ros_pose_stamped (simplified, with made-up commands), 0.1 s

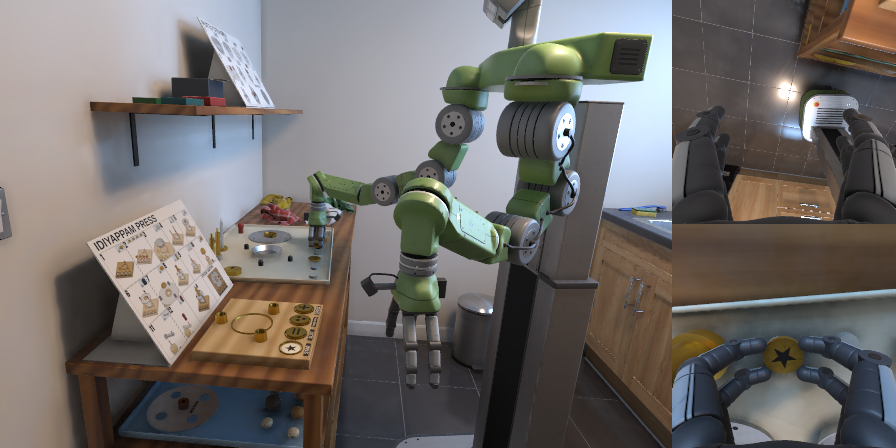R 470 -551 864, 0 0 -100, 16 99 0, 30, tips 18 -24 130, 18 22 130, -18 21 130, -18 -22 131. L 357 391 988, 0 0 -100, 0 -100 0, 126, tips 18 74 147, 18 -74 147, -18 -74 147, -18 74 147. Base. Camera 552 999 1378, -10 -96 -26, -100 9 4
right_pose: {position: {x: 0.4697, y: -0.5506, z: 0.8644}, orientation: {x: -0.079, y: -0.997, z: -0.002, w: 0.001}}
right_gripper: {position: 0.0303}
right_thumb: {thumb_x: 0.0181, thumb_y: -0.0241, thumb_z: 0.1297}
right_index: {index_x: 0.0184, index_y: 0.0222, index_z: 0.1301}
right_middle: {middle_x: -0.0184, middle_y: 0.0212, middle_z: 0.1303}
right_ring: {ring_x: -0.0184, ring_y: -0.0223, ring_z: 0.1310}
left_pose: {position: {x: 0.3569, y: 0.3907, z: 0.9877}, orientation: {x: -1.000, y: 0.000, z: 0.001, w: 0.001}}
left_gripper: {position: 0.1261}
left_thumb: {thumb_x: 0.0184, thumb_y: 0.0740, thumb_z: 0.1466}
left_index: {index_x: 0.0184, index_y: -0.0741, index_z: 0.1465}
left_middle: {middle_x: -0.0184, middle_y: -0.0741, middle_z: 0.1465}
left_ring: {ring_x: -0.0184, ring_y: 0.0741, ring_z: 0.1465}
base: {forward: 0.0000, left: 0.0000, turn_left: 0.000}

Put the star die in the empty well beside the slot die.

right_pose: {position: {x: 0.4714, y: -0.5406, z: 0.8804}, orientation: {x: -0.078, y: -0.997, z: -0.002, w: 0.000}}
right_gripper: {position: 0.0155}
right_thumb: {thumb_x: 0.0181, thumb_y: -0.0222, thumb_z: 0.1289}
right_index: {index_x: 0.0184, index_y: 0.0153, index_z: 0.1268}
right_middle: {middle_x: -0.0184, middle_y: 0.0162, middle_z: 0.1273}
right_ring: {ring_x: -0.0184, ring_y: -0.0143, ring_z: 0.1270}
left_pose: {position: {x: 0.3567, y: 0.3907, z: 0.9877}, orientation: {x: -1.000, y: 0.000, z: 0.000, w: 0.000}}
